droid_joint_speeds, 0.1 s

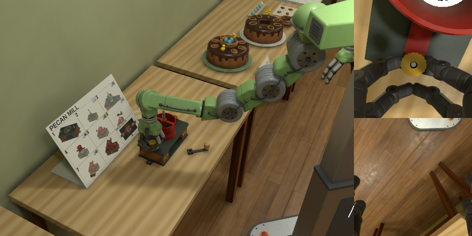R joints -2 -62 96 85 105 165 17, 342 -185 1082, 0 0 -100, 0 100 0, 126, tips 18 -74 147, 18 74 147, -18 74 147, -18 -74 147. L joints 71 34 3 60 142 121 131, 264 694 915, 4 -3 -100, -46 -89 0, 23, tips 19 20 146, 18 -20 146, -18 -5 141, -18 5 141. Torso joints 832. Base. Camera -929 876 2078, 74 -18 -64, -23 -97 1

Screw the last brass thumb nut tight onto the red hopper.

[-0.01, -0.01, 0.00, 0.01, 0.00, 0.00, 0.01, 0.00, 0.000, 0.000, 0.000, 0.000, 0.000, 0.000, 0.000, 0.000, 0.000, 0.000, 0.000, 0.000, 0.01, 0.08, -0.01, -0.14, 0.01, -0.03, -0.52, 0.94, 0.000, 0.000, 0.000, 0.000, 0.000, 0.000, 0.000, 0.000, 0.000, 0.000, 0.000, 0.000, 0.000, 0.000, 0.000, 0.00]
